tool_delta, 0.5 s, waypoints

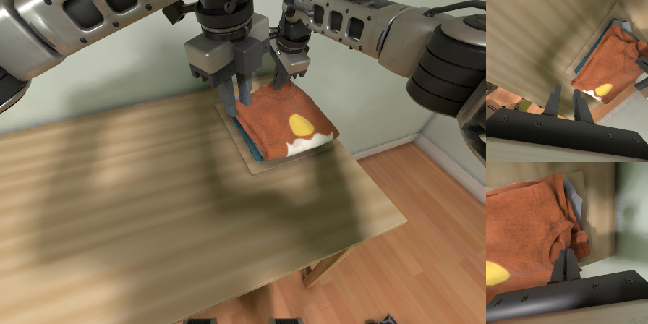R 89 361 541, -10 97 24, -38 -26 89, 2. L -8 253 324, 10 99 4, 70 -10 71, 24. Base. Head 0 52. Camera 1262, 0 79 62, 100 0 0

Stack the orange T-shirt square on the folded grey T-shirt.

R513526486487501499502 L499500501 B500500500 E496498
